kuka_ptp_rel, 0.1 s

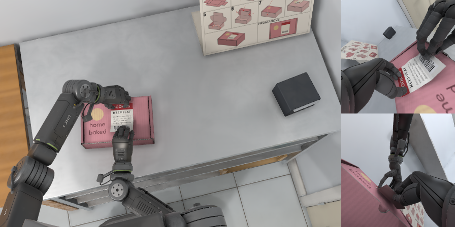R joints -9 4 -42 86 76 58 -78, 444 -62 107, 79 -24 -57, 57 -6 82, 0, tips 12 35 104, 17 43 106, 4 43 105, -10 39 100, -23 40 92. L joints 47 -1 -52 45 -110 62 113, 535 -67 93, 0 -1 -100, 2 100 -1, 27, tips 13 -20 104, 17 -59 105, 4 -59 105, -11 -59 102, -23 -61 92. Torso joints 873. Base. Camera 80 -141 1402, 28 -7 -96, -23 -97 0

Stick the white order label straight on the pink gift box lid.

R: PTP_REL {A1 0.00, A2 -0.04, A3 0.13, A4 0.57, A5 0.59, A6 -0.34, A7 -0.83}
R: SET_thumb({thumb_x 0.5, thumb_y -5.1, thumb_z 1.5})
R: SET_index({index_x 0.0, index_y 3.5, index_z 1.0})
R: SET_middle({middle_x 0.0, middle_y 1.5, middle_z 0.5})
R: SET_ring({ring_x 0.0, ring_y 1.0, ring_z 0.0})
L: PTP_REL {A1 -0.04, A2 -0.08, A3 0.00, A4 -0.22, A5 0.02, A6 -0.11, A7 -0.17}
L: GRIP(27.6)
